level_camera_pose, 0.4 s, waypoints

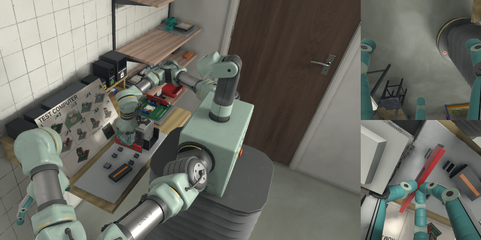R -136 926 1013, 2 100 -1, -37 0 -93, 1, tips 0 -15 145, 5 2 146, -5 2 146. L -255 704 472, 1 100 0, 9 0 100, 142, tips 0 82 147, 71 -41 147, -71 -41 147. Base. Camera 1011, 7 60 79, 99 -12 0
R466731503502600499463500407001t500500500i500500500m500500500 L436676368501600500509500600142t500500500i500500500m500500500 B500500500

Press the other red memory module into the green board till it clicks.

R468704509502600499479499402037t500527483i466481465m534481466
